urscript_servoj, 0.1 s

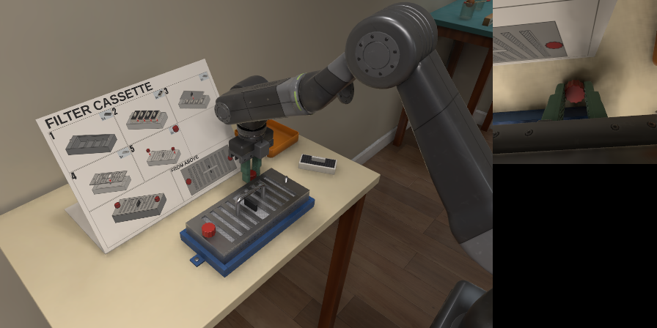R joints -3 52 64 0 64 6, 676 -29 869, 0 0 -100, -4 -100 0, 25. Torso joints 414. Base. Camera 155 560 1496, 54 -59 -60, -74 -67 0
servoj([-0.0588, 0.9142, 1.1094, 0.0007, 1.1175, 0.1024])
rq_move(196)
set_torso([0.414])
set_base([0.000, 0.000, 0.0000])

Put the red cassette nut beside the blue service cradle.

servoj([-0.0590, 0.9163, 1.1113, 0.0007, 1.1146, 0.1027])
rq_move(157)
